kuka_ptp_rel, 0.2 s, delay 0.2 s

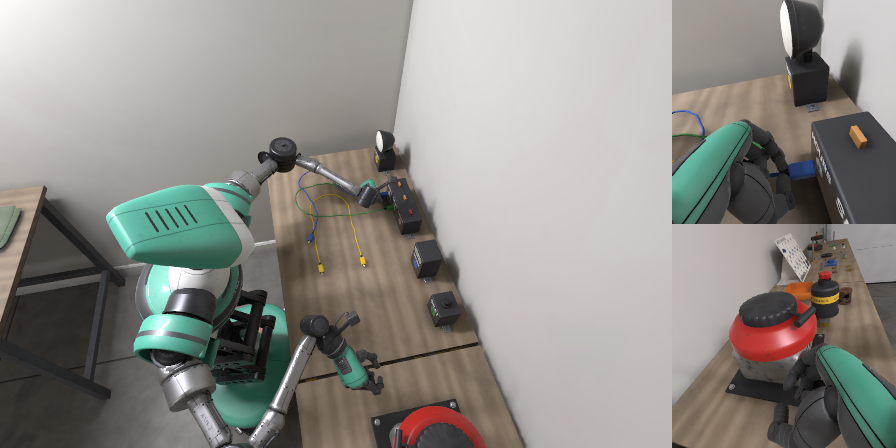R joints 98 54 -78 126 -145 106 -29, 569 -200 173, 69 19 -70, 26 -97 0, 7, tips 18 31 106, 18 63 108, 6 44 74, -10 40 66, -22 39 60. L joints 91 69 -87 96 -138 99 -28, 558 502 27, 43 20 -88, 43 -90 0, 0, tips 16 -38 106, 20 -53 108, 7 -45 63, -10 -43 56, -22 -42 51. Torso joints 158. Base. Camera 486 -468 1185, -6 58 -81, 100 9 0

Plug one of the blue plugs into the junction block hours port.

R: PTP_REL {A1 -0.02, A2 -0.05, A3 -0.03, A4 -0.11, A5 -0.02, A6 -0.06, A7 -0.03}
R: GRIP(7.4)
L: PTP_REL {A1 0.08, A2 -0.63, A3 0.06, A4 -1.05, A5 -0.04, A6 -0.20, A7 -0.40}
L: GRIP(0.4)
L: SET_thumb({thumb_x 0.7, thumb_y -6.1, thumb_z -6.1})
L: SET_index({index_x 2.2, index_y 6.0, index_z -7.2})
